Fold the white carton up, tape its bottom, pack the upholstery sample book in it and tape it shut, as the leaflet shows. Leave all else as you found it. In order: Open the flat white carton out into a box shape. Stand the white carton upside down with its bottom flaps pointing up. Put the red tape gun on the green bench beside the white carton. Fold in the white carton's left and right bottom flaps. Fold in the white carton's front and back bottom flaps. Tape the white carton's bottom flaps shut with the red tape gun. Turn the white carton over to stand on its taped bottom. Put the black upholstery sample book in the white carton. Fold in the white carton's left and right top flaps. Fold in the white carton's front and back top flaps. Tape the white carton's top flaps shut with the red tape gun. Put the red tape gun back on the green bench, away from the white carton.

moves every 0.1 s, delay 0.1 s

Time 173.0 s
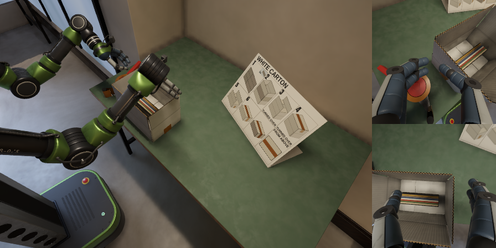C554 R473655409521591536575509435126t500425645i512574647m488574647e413644331 L426663455570571505506500400018t500518645i512482646m488483646e329652412

L503499499t500502501i500499501m500499501
Li500499500
Li500499500m500499500
hold
R500501500 L499501499
R499510501 L500509498
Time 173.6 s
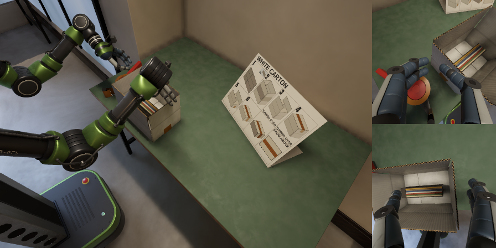C554 R472656407515593533570514430126t500425645i512574647m488574647e413645330 L427663455571571504505500400020t500519645i512482646m488482646e329652413

R499521501 L502519497
R498530502 L503527496
R497531503 L504527495
R494521506 L508515490
R490509509 L514503484
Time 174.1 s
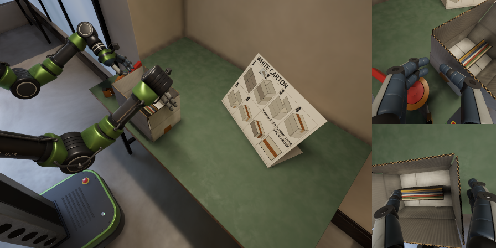C554 R471667408515593533570514430126t500425645i512574647m488574647e410647328 L429672453571571504505500400021t500520645i512482646m488482646e328653411

R487500512 L519495479
R485498513500500500500 L521495477
R485500514m500499500 L522497475
R484503515 L521501474
R484506516500500499500m500494502 L515508473
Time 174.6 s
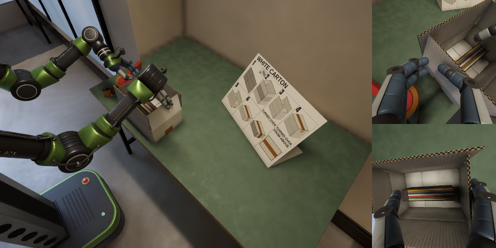C554 R466668414515593533570514430126t500425645i512577646m488580644e407647330 L438671444570571504505500400016t500515644i512482646m488482646e331652408

R484509517499500499500i500496501m500491503 L507515474t500505502
R485512517498500498500m500489504 L501520476t500507502
R487514517498500497500i500495502m500488505 L497521478t500508503
R491517516497499496500m500487505 L496520482t500509503
R494518516496499496500m500486506 L495518486t500509503
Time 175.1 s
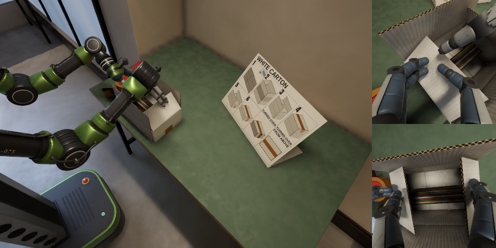C554 R460673420518594530570509429126t500425645i512574647m488580644e404648333 L440678435571571504505500400018t500517645i512482646m488482646e329654403

R497520514495499495500m500485506 L496515490t500508502
R499521513495500495500i500501500m500485506 L497512494t500507502
R500521510496500496500m500486505 L497509496
R501519508497500497500 L497508497t500500499
R501518506498499497500m500489504 L497507498t500496498
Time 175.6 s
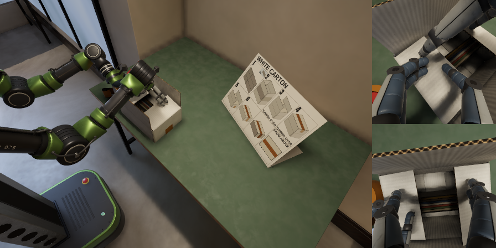C554 R460681425524594523570499429126t500425645i512574647m488573647e403647336 L439682432571570504505501400026t500525647i512482646m488481646e327655401

R501516504499499498500 L498505498t500495498m500502500
R500512502m500492503
Rm500494502 Lt500498500m500503500
Rm500495502
Rm500496501
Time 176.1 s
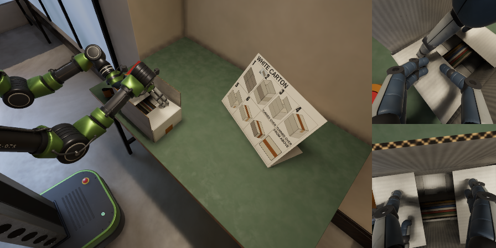C554 R461685426527594522571496429126t500424645i512574647m488570649e403646337 L439683432570571504505500400021t500520645i512482646m488482647e327655401

Rm500497501 Lm500502500
Rt500501501m500498501 L498499501
Rm500498501 L494484505
Rm500499500 L488466509
Rm500500499 L483454507500497499500m500499500
L479452501500494500500
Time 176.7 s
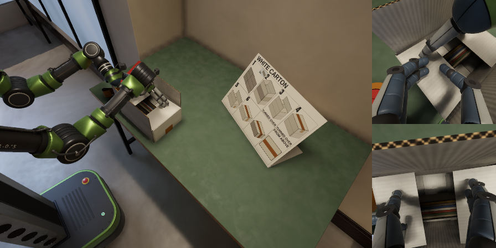C554 R460685427526594522571497429126t500425646i512574647m488570648e403646337 L436676434570571504505500400020t500519645i512482646m488484647e326655402

Rm500501500 L476456489500489501500
Rm500501500 L473459478500485502500m500499500
Rm500502500 L472467468499483503500
Rt500500499m500502499 L474476462499484502500
Rm500502499 L477489456499487502500
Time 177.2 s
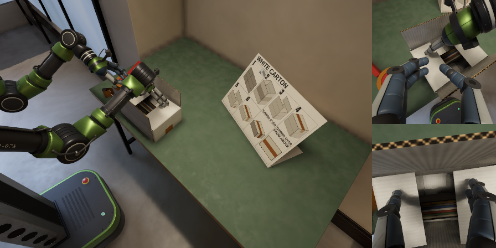C554 R460685427526594522571497430126t500425646i512574647m488572648e403646337 L426659426567573517524500403020t500519645i512482646m488482647e317658394

Rm500502499 L480500452500490501500
Rm500502499 L482508452500492500500
Rm500502499 L485515457501493497500
Rm500502499 L491526471503496492500
L497533486505498488500
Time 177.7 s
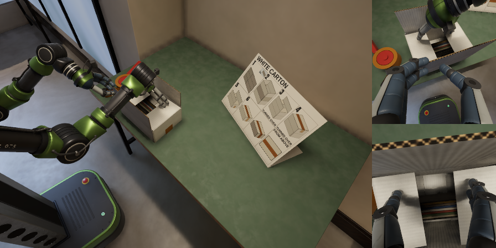C554 R460685427526594522571497430126t500425645i512574647m488573647e403646337 L418659409563573526538500407020t500519645i512482646m488482647e305660386

Rt500500501 L505527503505500488500
L512514513504500491500
Rm500501500 L517507519502500495500
L519507520
L519508520
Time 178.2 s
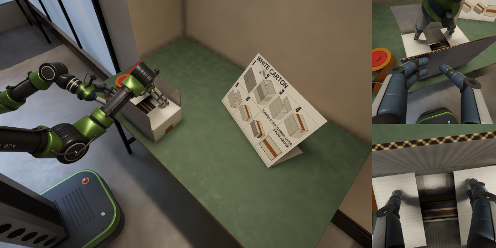C554 R460685427526594522571497430126t500425646i512574647m488575646e403646337 L422669410572562531539500408020t500519645i512483646m488482647e297660384

R500503499 L520509519
L521510519i500497502
L521511518i500496503
Rm500499501 L519515516i500495503
Rt500500499 L515520514
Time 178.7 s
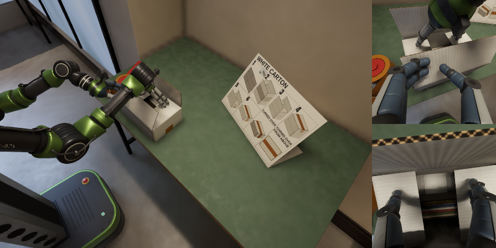C554 R461685427526594522571497429126t500425646i512574647m488576646e403646337 L430673418572561531539500408018t500519645i512484646m488484645e305660387

Rm500497501 L512523511m500496502
L509525508i500500499
Rm500496501 L506523505i500501499m500494503
L504520503
Rm500495502 L502514501i500501500m500493504
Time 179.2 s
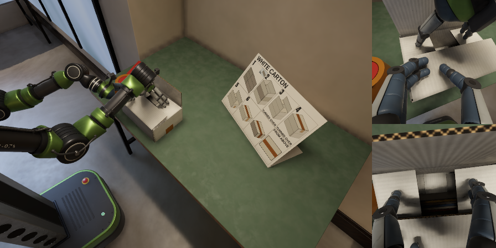C554 R461685427527594522571497429126t500424645i512574647m488576646e403646337 L434681422572561531539500408019t500519645i512481647m488486645e308660388

Rt500501501 Lm500492504
Lm500491505
Rm500495502 Lm500490505
Lm500489505
R499500499t500506501i500496500m500492502 Lm500488505
R499483499t500512501i500489500m500487501
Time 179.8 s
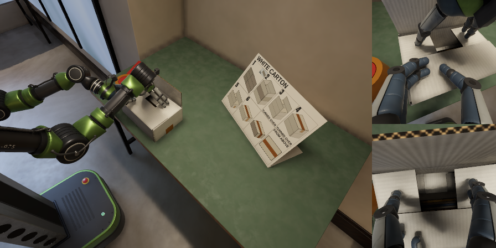C554 R461685427527594522571497429126t500424645i512574647m488575646e403646337 L434682422573561532539501408018t500519645i512482647m488486645e308660388

R501463499t500511504i500493502m500492503 Lm500487505
R507448497500497501500t500520504i500486503m500486503 Lm500486505
R514445493500493502500t500521503i500485503m500485503 Lm500485505
R523450490499488503500t500495497i500503498m500502498
R530455491499486503500t500495496i500500497m500500497 Lm500484506
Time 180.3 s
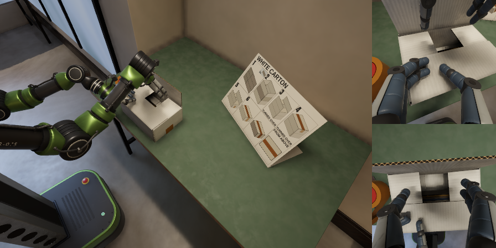C554 R463668425524594524574498433090t500448650i512556650m488556650e409642340 L434682422573561532539501408019t500519645i512482647m488485645e308660388

R535465502499487503500t500499497i500499497m500499497 Lm500483506
R537477516500491502500t500507498i500494498m500493498 Lm500483506
R538489529t500509499i500491499m500491499 Lm500482506
R536498536500498501500t500510499i500490499m500489499
R527511529t500511500i500489500m500488500 Lm500481505
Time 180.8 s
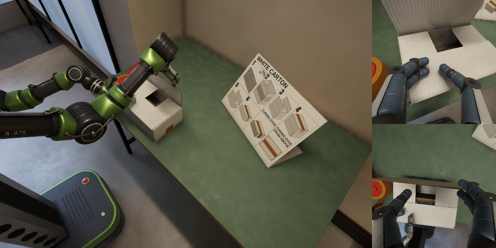C554 R478656430517595526583500445087t500448646i512552647m488552647e425625350 L434682422573561532539501408019t500519645i512482647m488484646e308660388

R516522519t500512500i500488500m500488500
R506534508t500512500i500488500m500488500 Lm500480505
R500536501t500512500i500488500m500488500
R492526493502500498500t500512500i500488500m500488500 Lm500479506
R485511486504500496500t500512500i500488500m500488500
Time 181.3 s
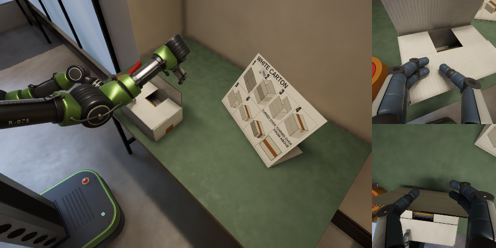C554 R484666436516595526583500445055t500464645i512537647m488536646e427619353 L434682422573561532539501408019t500519645i512482647m488484646e308660388

R479501480507500495500t500512500i500488500m500488500 Lm500478506
R477499478509500494500t500507500i500488500m500489500 Lm500478505
R477503478511500492500t500506498i500495499m500495499
R478506478513500490500t500515495i500489497m500489497 Lm500477505
R478509480514500488500t500523491i500485494m500484494
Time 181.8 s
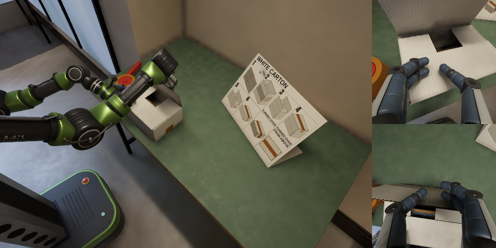C554 R475668428525589537583499445024t500479645i512520646m488520646e413640339 L434682422573561531539501408019t500519645i512482647m488484646e308660388

R478511482514499486500t500519492m500486495 Lm500476505
R480513486514499485500t500509497i500492498m500492498
R481514489513498484500t500495503i500501502m500497500 Lm500476505
R482515491512498484500t500483508i500511505m500506503 Lm500476505
R483516492510498483500m500506502
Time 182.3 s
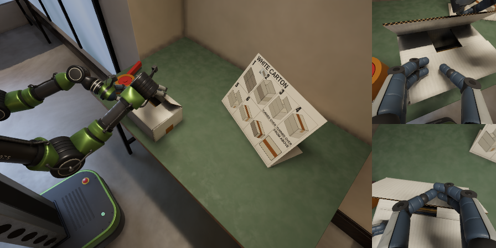C554 R468672422542572555583493445000t500495640i512508643m488515646e397653323 L434682421573561531539501408020t500519645i512482647m488482646e308660388

R485517493510498482500
R486518495509498482500t500495502i500503501
R487519496509498481500t500496501 Lm500476505
R488519498509498481500t500496501m500499500
R489519499509498482500t500495501
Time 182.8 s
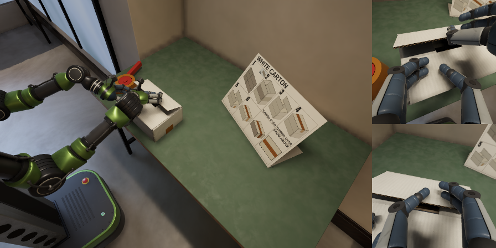C554 R462678419557549566581479446019t500483645i512518647m488521647e384658312 L434682421573561531539501408020t500519645i512482647m488482646e308660388

R490518500510497483500m500498500 Lm500476505
R493518501512496484500m500498499
R495518501513496486500t500496501
R498514500509497491500
R500509500505499495500 Lm500476505
